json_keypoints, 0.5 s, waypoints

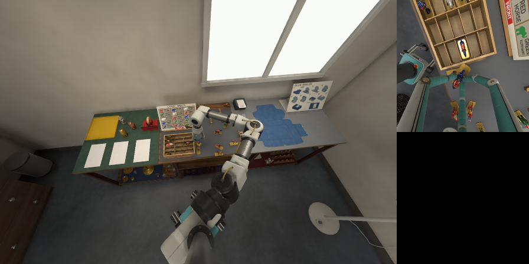R 435 -422 144, -2 2 -100, 9 -100 -2, 10, tips 0 -22 202, 6 1 199, -6 1 199. Base. Head -44 58. Camera 41 -59 1141, 38 -36 -85, -69 -72 0
{"arm": {"points": [437.5, -424.6, 264.4, 434.1, -407.3, 144.8, 436.8, -436.8, 144.1], "thumb": [0.0, -22.3, 202.3], "index": [5.7, 0.8, 198.7], "middle": [-5.6, 1.1, 199.1]}, "base": [0.0, 0.0, 0.000], "head": [-0.765, 1.013]}

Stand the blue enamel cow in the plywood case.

{"arm": {"points": [473.2, -367.4, 264.0, 480.1, -353.5, 144.6, 467.7, -369.2, 143.8], "thumb": [0.0, -13.5, 200.1], "index": [4.0, -4.7, 197.2], "middle": [-3.5, -5.4, 197.3]}, "base": [0.1, 0.0, 0.000], "head": [-0.763, 1.013]}
